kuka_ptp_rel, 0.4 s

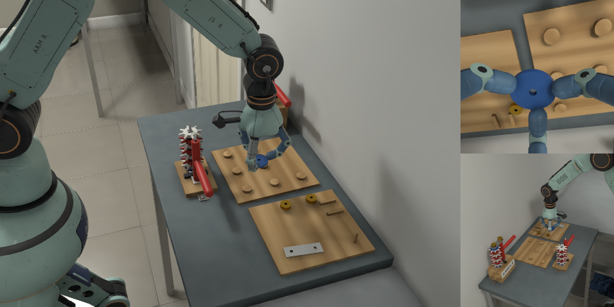R joints 8 23 103 1 45 -61, 473 -70 115, 2 -1 -100, 61 79 1, 33, tips 0 -29 133, 19 12 132, -19 12 132. Torso joints 274. Base. Camera 172 -846 771, 23 76 -61, 96 -29 0

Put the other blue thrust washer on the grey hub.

PTP_REL {A1 -8.06, A2 -9.97, A3 11.28, A4 -2.24, A5 -1.26, A6 15.26}
GRIP(18.6)
